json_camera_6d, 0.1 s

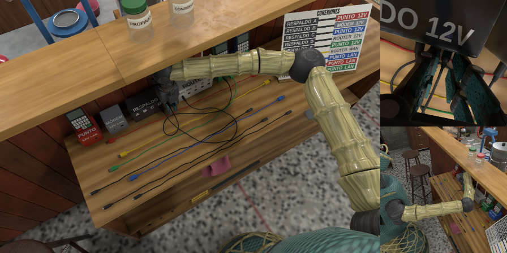R -86 -86 1088, 3 48 88, 86 -46 22, 18. Base. Camera 958, -3 -48 -88
{"arm": {"position": [-0.086, -0.086, 1.088], "rotation": [-0.504, -0.751, 0.426, 0.863, -0.456, 0.218], "gripper": 0.018}, "base": [0.000, 0.000, 0.000]}

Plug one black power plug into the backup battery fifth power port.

{"arm": {"position": [-0.086, -0.085, 1.088], "rotation": [-0.505, -0.750, 0.428, 0.862, -0.457, 0.219], "gripper": 0.023}, "base": [0.000, 0.000, -0.001]}
